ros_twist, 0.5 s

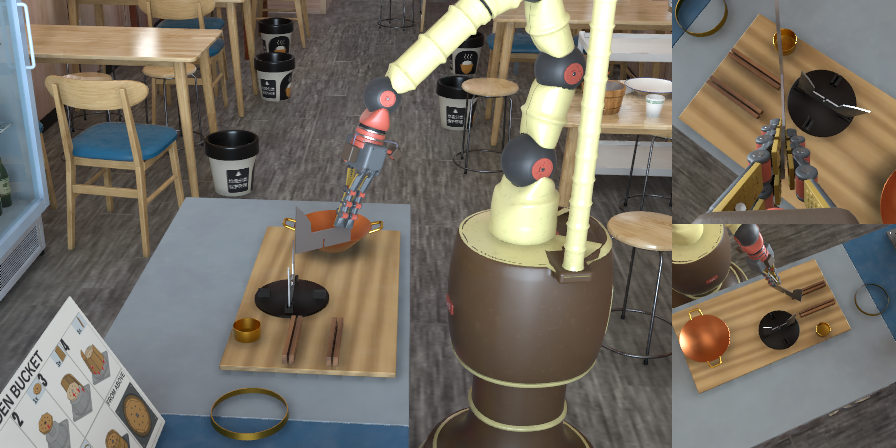R 484 143 232, 32 18 -93, 45 -89 -2, 2. Camera 702 1942 1052, -10 -90 -42, -99 11 0

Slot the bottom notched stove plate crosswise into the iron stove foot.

twist: {linear: {x: 0.053, y: -0.050, z: -0.062}, angular: {x: 0.01, y: -0.01, z: -0.69}}
gripper: {position: 0.000}
